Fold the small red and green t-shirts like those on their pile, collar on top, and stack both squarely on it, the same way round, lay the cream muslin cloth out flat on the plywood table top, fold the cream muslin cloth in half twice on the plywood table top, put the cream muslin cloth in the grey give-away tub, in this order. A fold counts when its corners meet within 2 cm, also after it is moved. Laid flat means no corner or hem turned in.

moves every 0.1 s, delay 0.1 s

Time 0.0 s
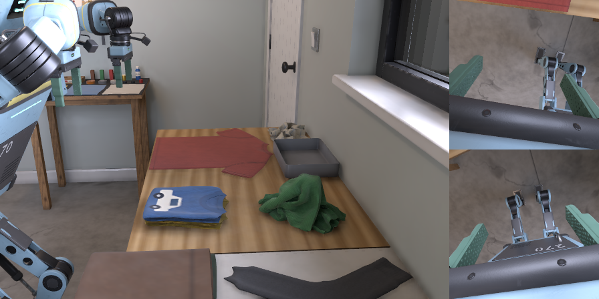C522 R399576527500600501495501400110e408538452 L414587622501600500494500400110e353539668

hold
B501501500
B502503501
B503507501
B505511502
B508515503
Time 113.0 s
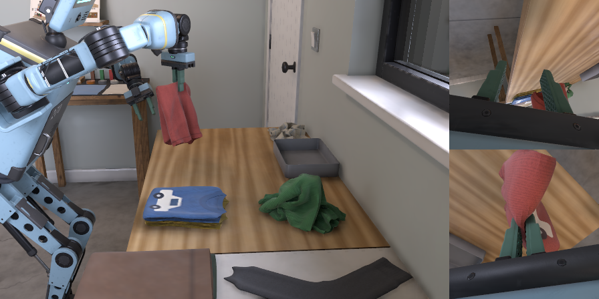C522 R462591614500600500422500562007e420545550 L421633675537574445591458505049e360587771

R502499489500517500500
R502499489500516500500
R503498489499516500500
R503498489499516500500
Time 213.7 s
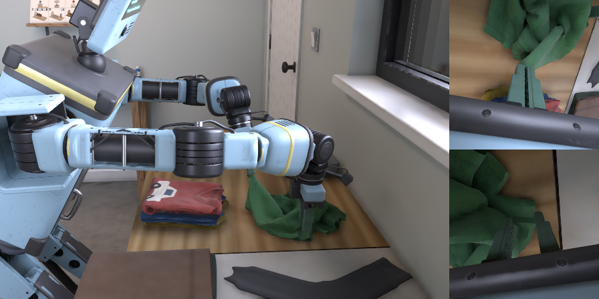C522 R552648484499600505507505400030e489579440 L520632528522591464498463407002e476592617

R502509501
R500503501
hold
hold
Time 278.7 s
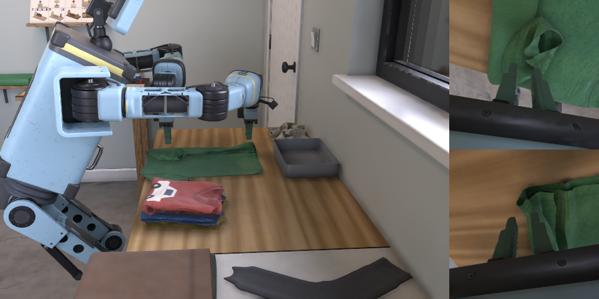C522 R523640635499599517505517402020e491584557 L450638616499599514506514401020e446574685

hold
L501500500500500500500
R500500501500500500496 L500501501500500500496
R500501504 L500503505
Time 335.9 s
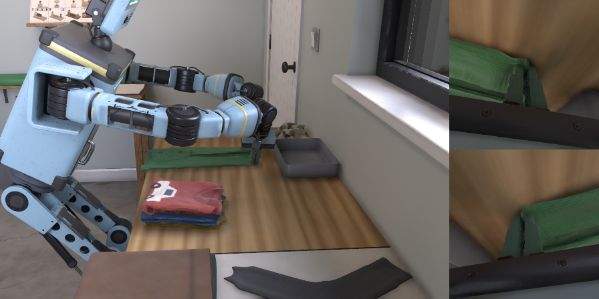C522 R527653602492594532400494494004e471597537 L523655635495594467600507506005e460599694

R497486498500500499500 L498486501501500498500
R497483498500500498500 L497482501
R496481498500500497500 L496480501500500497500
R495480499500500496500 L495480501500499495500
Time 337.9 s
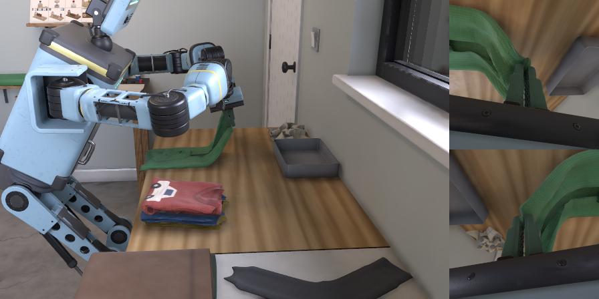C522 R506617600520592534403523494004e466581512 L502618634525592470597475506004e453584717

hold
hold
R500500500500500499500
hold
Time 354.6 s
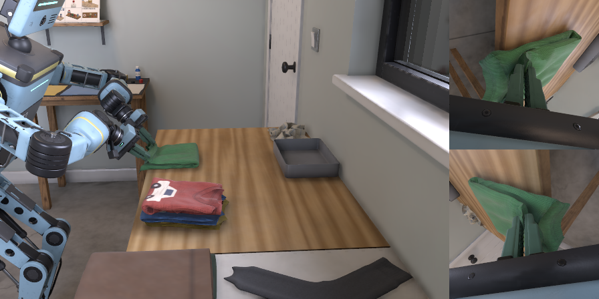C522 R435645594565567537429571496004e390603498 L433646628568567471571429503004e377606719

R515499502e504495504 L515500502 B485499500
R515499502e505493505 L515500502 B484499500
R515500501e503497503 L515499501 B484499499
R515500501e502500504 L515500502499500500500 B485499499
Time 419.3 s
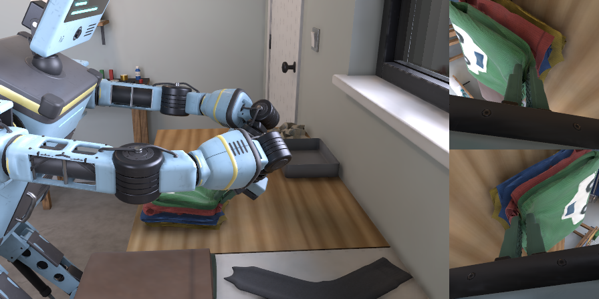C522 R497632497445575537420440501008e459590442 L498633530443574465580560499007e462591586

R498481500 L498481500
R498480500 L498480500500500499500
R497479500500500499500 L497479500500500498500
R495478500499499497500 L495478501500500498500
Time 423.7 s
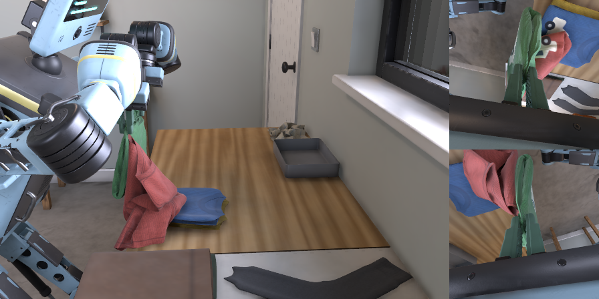C522 R443587498493593536400492502008e442561406 L444588530492593464600508499007e449564622

R508487500 L507487500500501498500
R508486500500500498500 L508486500
R509485500 L508485500500500498500
R509484500500500498500 L509484500
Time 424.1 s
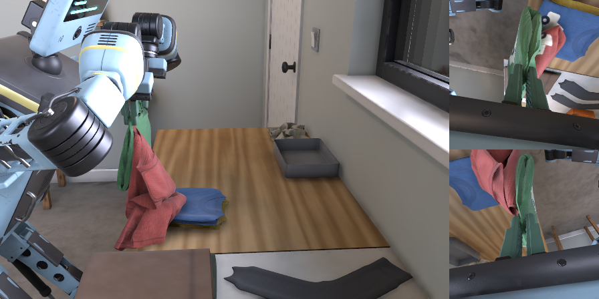C522 R446581498495593536400494502008e442558407 L447582530493593464600506498007e449561620

R509483500500500498500 L509484500500500498500
R510483500500500497500 L509483500500500498500
R510482500500500497500e498489504 L509482499500500497500
R510481500500500497500e498487505 L510481500500500497500e498488495
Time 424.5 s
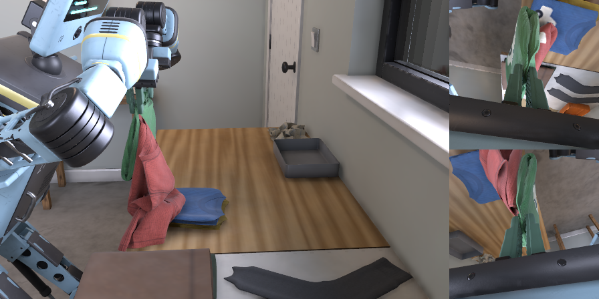C522 R451574498498593536400497502007e442555409 L451575530496593464600503499007e449557618

R510480500500500496500 L510480500500500496500e497486496
R511479500500500495500 L511479500500500496500
R511479500500500495500 L511480500500500496500
R512479500500500495500 L511479500500500495500
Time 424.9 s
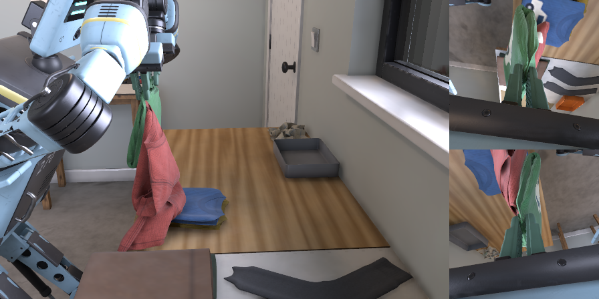C522 R455565498503593536400503502007e442550412 L456566530501593464600498498007e448552616

R512479500500500496500 L511478500500500495500
R511478500500500495500 L511478499500500495500
R512478500500500495500 L511478499500500495500
R513478500500500495500 L512478500500500496500
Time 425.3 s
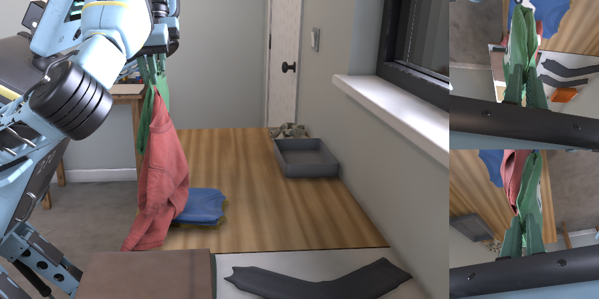C522 R460556498509593536400509501007e442545415 L461557530508593464600491498007e447547613

R514478500500500495500 L513478500500500496500
R514478500500500495500 L514479500500500496500
R514479500500500496500 L514479500500500496500
R514480501500500496500 L514480499500500496500
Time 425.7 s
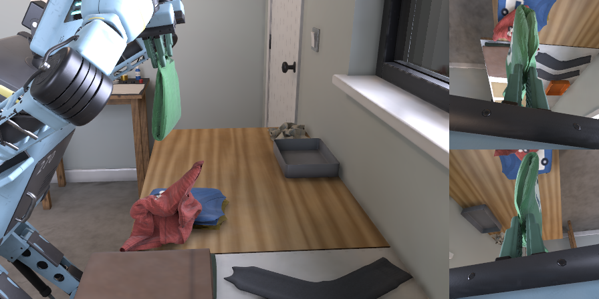C522 R466546497515592536401515501007e441541419 L467547530513592464599485498007e447542609

R515480500500500496500 L515480499500500496500
R516480500500500496500 L516480500500500496500
R516480500500500496500 L515480500500500496500
R516481500500500496500 L515481500499500496500
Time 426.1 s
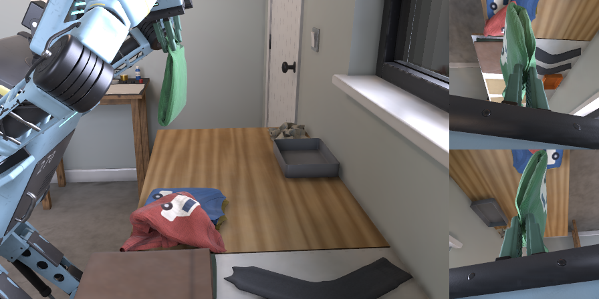C522 R473537497520591536402521501007e441537424 L473538530519592464598480498007e446538604

R516482500500500496500 L515482499499500496500
R516483500500501496500 L516483499500500496500
R516484500500501496500 L516485499500500496500
R516485500500500496500 L516486500500500497500
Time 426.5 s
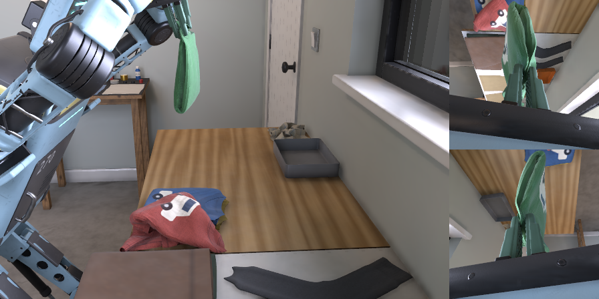C522 R480529497525590535404526502007e440533429 L481530530524590464596473498007e445534600

R516487501500500497500 L516486500500500497500
R516488501500500497500 L516487499
R516488500500500497500 L515488499500500497500
R515489500500500497500 L515490499
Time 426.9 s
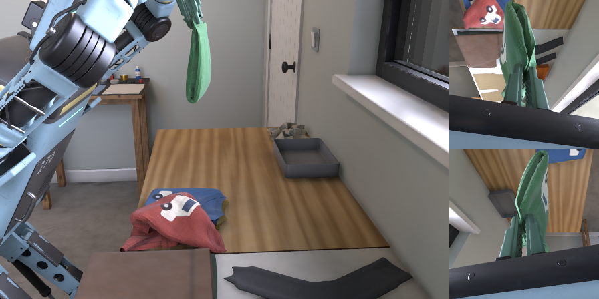C522 R486524497528589535404529501007e440530435 L487525530527589464596471498007e444531594

R515491500500500497500 L514491499499500498500
R515491500 L514491500499500498500
R514491500500500498500 L514491500500500498500
R513492501500500498500 L513492499500500498500
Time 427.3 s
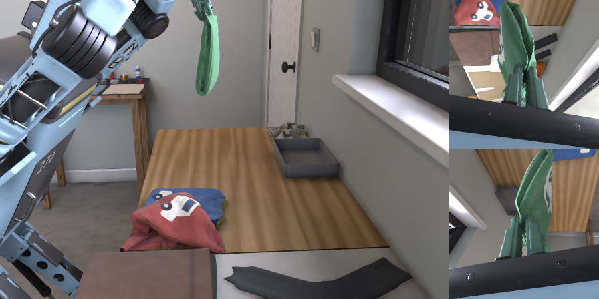C522 R493520497530588535405532501007e439527441 L493521530529588463595468498007e443528588

R512494500500500498500 L512494499500500498500
R507496500 L507496500
hold
L500500500
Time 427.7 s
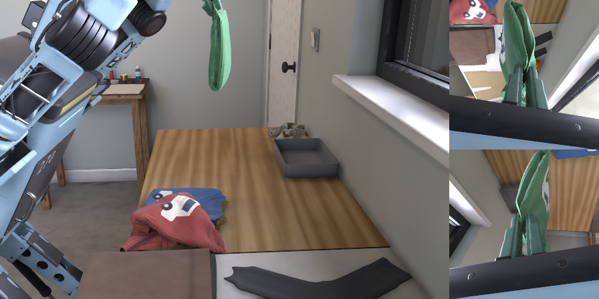C522 R497517497532588535406534501007e439526445 L497518530531588464594466498007e442527585

R500500500
hold
hold
hold
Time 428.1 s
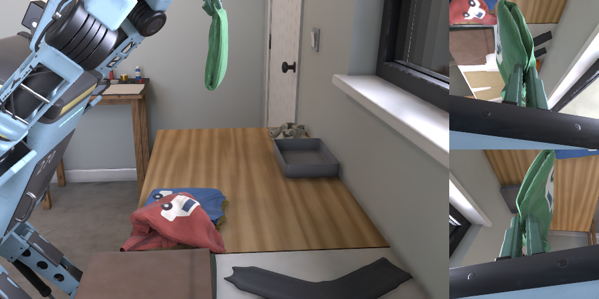C522 R497517497532588535406534501007e439526445 L497518530531588464594466498007e442527585

hold
hold
hold
hold
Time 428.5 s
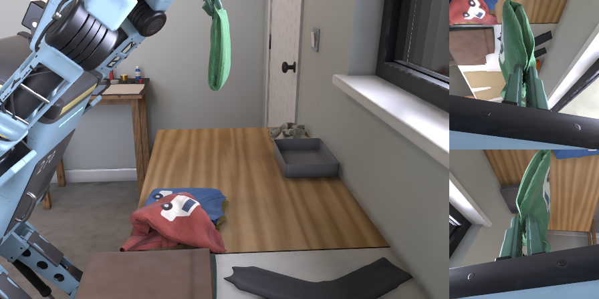C522 R497517497532588535406534501007e439526445 L497518530531588464594466498007e442527585

hold
R505507500 L505507500
R511515500 L511515500
R515521499 L515521500
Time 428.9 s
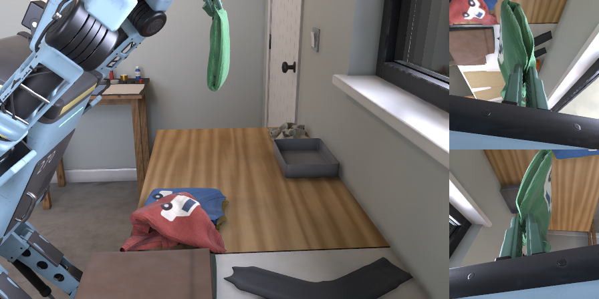C522 R498519497532588535406534501007e440528444 L498520529531588464594466498007e444529586

R516522500 L515522500
R515524500 L516523500
R516525500 L516525500
R518528499 L518527500
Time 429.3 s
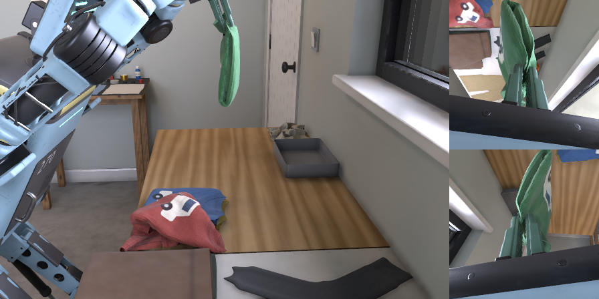C522 R505530497532588535406534501007e444534441 L505530529531588464594466498007e448535589

R519529500 L519529500
R519530500 L520531499
R519531500 L520531499
R520532500e506514494 L520531500
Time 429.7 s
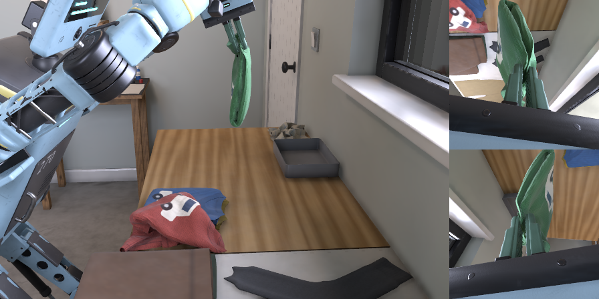C522 R513542497532588535406534501007e448542438 L513544529531588464594466498007e452543591

R520532500e506515495 L520532500
R519532500 L519532500499499500500
R519532500 L519532500
R519531500 L519531500
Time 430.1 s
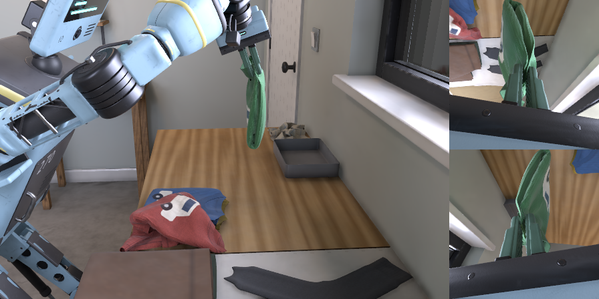C522 R521557497532588535406534501007e452548437 L522557529531588464594466499007e456550592

R517530500 L518530499
R516529500 L517528499
R516527500501500499500 L516527500
R515525500 L514526500
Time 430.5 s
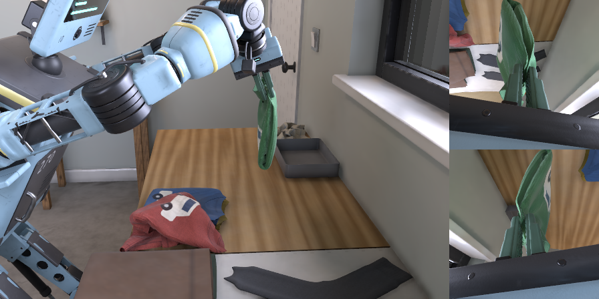C522 R529570497532588535406534501007e454555438 L530570529531588464594466499007e458557591

R513523500 L513524500
R512521500 L512521500
R510518500 L511518500
R506511500 L506510500
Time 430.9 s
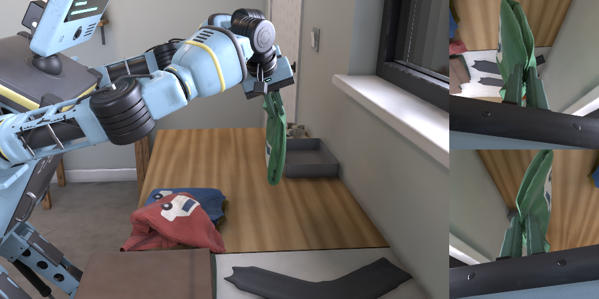C522 R535579497532588535406534501007e456560439 L535580529531588464594466498007e460562589

L502503500
hold
hold
hold
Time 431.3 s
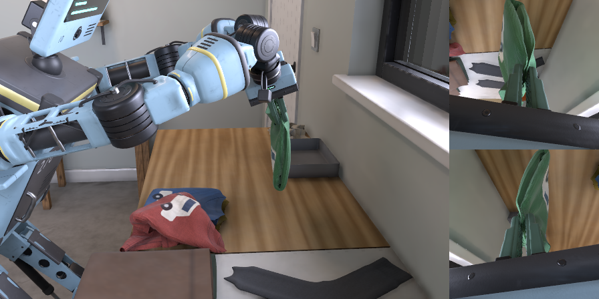C522 R535581497533588535406534501007e456560439 L536582529531588464594466499007e460562589

B498501500
B492505501
B483511503
B474518505
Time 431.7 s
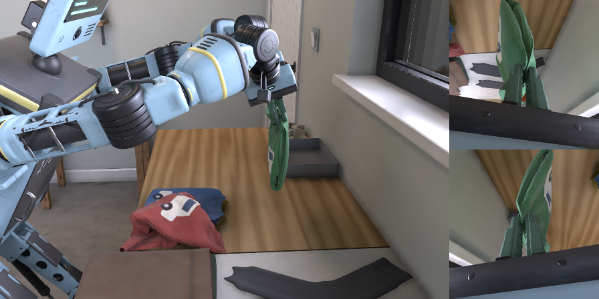C522 R534582498532588536406534501007e453560442 L535583530531588464594466499007e456562592

B466523506
B459527507
B453531508
B449533509
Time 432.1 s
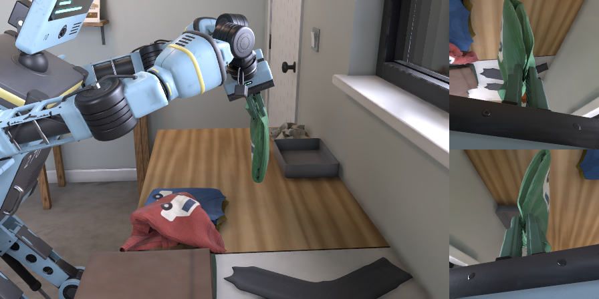C522 R519581512532588536406534499007e438560456 L519582545532588464594466501007e438562605

B447535509
B447535510
B449534509
B453531508
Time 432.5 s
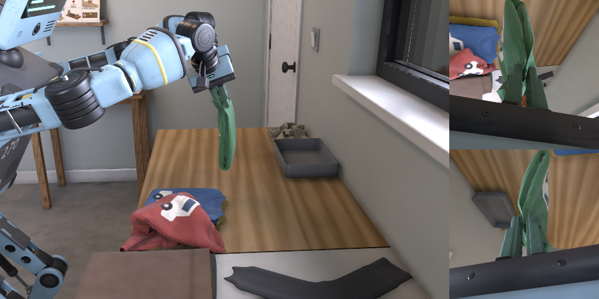C522 R496581532531588537406534496007e417560473 L494582565533588465594466503007e412562623

B457528507
B463524507
B471519506
B480514504
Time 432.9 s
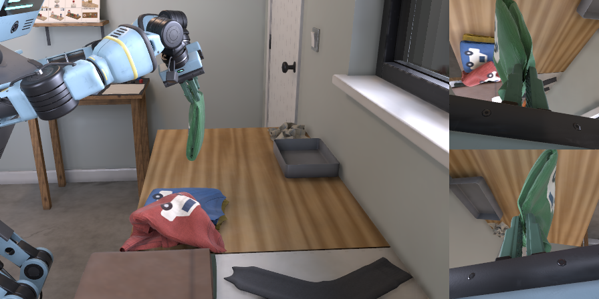C522 R477581547530588538406535495007e402560485 L475582580534588466594466505007e394562635

B489508502
hold
hold
hold
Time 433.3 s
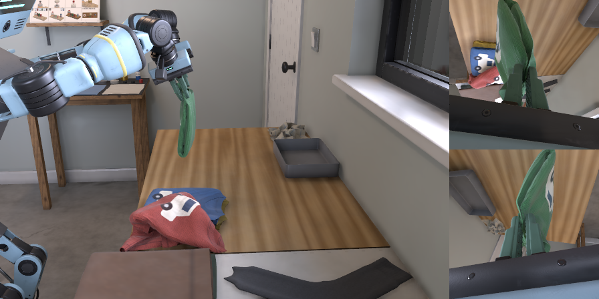C522 R473581551530588538406535494007e399560488 L471582583534588466594466506007e391562637

hold
hold
hold
hold
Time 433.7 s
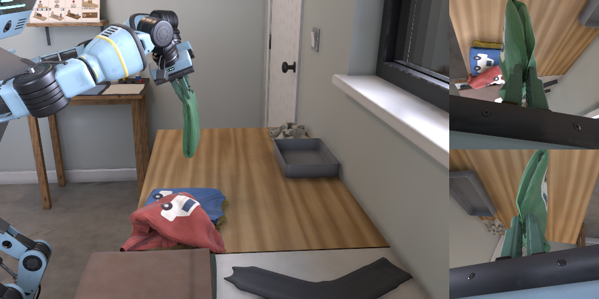C522 R474581551530588538406534494007e399560488 L472582583534588466594466506007e391562637

hold
hold
hold
hold
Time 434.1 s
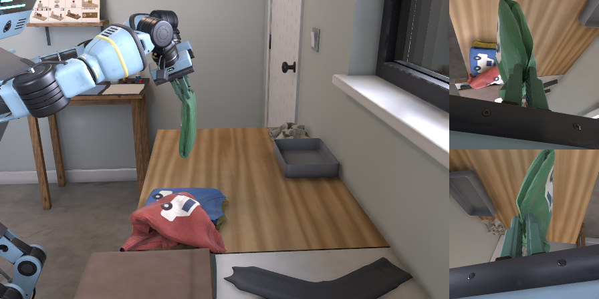C522 R474581551530588538406534494007e399560488 L472582583534588466594466506007e391562637

hold
hold
hold
hold
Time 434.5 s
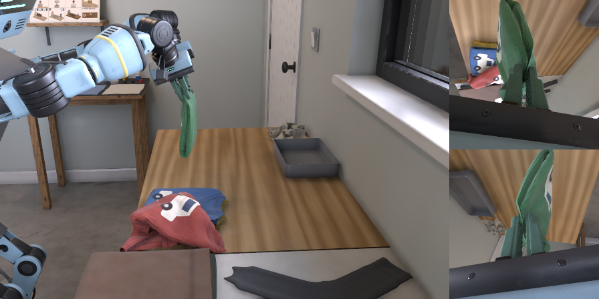C522 R474581551530588538406534494007e399560488 L472582583534588466594466506007e391562637

hold
hold
hold
hold
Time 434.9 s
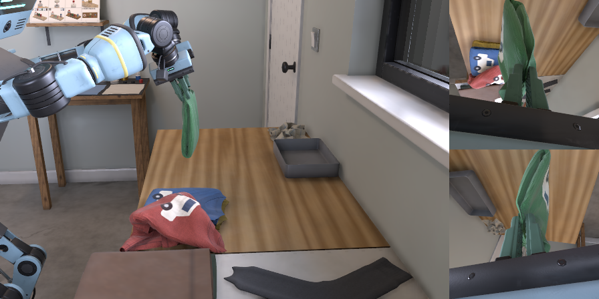C522 R474581551530588538406534494007e399560488 L472582583534588466594466506007e391562637

hold
hold
R503506500500500500500 L503506500
R506512501500500501500 L506512500500500501500
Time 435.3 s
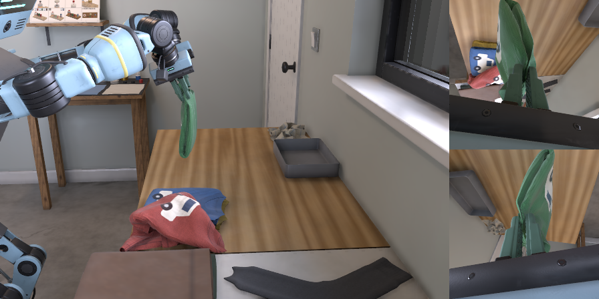C522 R474581551530588538406534494007e399561488 L472582583534588466594466506007e391562637

R507516501 L508516500
R507515501500500501500 L507515501500500501500
R506517501500500501500 L506516501500500501500
R505518501500500501500 L506518501500500502500
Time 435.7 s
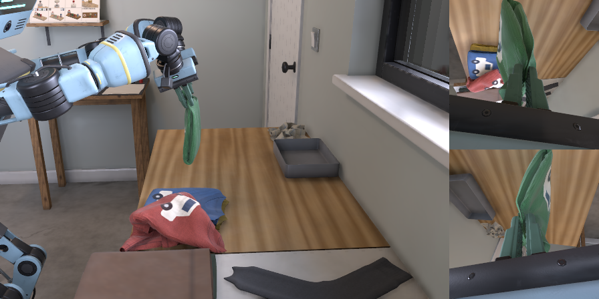C522 R477588551528588538406532494007e400564490 L475589583532588466594468505007e392565635

R504519500500500502500 L505520500
R504520500 L504520500499500501500
R502522500 L502522501
R500523501 L501523501500500500500
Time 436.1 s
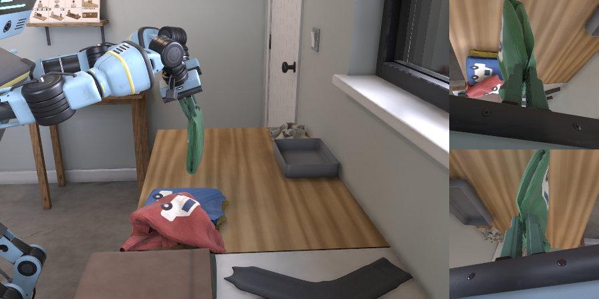C522 R478597551526589538405530494007e401569491 L477598584530589466595470506007e393570635

R499526500500501499500 L499525500
R498526499500501498500 L498526500500500498500
R496522499500500497500 L497523500500500497500
R494516500500500496500 L494516500500500495500
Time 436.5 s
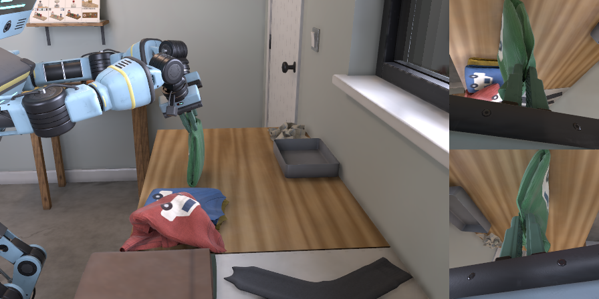C522 R478608551528588537405532495007e401575485 L476609584532588466595468505007e392577640

R486510499500500493500 L487509500501500493500
R478506498501500491500 L479506500501499492500
R473504498501500491500 L473505499501499491500
R471505498501500491500 L471506499501500491500
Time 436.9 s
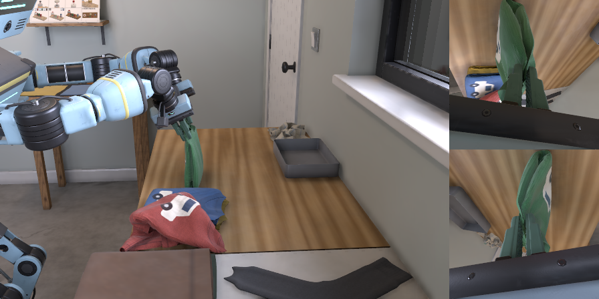C522 R471612551537585538409542495007e399578472 L469613583541585467591458505007e388581653

R473507499501499492500 L473508499501500492500
R475510498500499493500 L476510499500500493500
R476512498500500494500 L477512498500500494500
R477514499501500494500 L478515499501500494500
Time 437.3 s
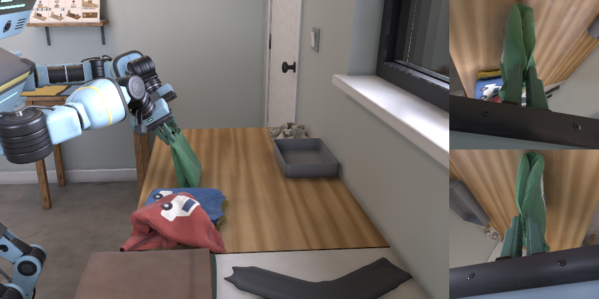C522 R459615550547580538415552495007e395581462 L458616583551579467585448505007e383584663

R479514499501500493500 L479516499501500493500
R480515499500500493500 L481516499500500493500
R482516499500500494500e495508491 L483516499500500495500
R484518499500500495500e495508491 L484518499501500496500
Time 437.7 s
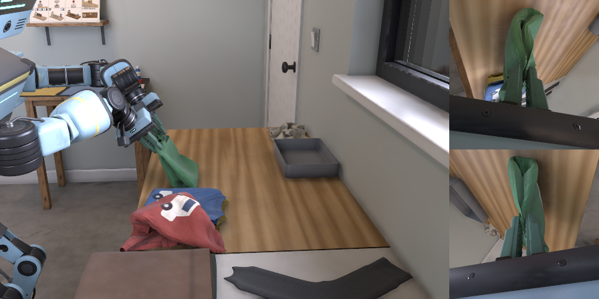C522 R450622550554574539420560496007e392585456 L448623582559574467579439505007e380589668

R485519499500500496500 L485519499501500496500
R486520499501500496500 L487520500500500496500
R487520499501500496500 L489520500500500496500
R489520499500500496500 L489521500501500496500
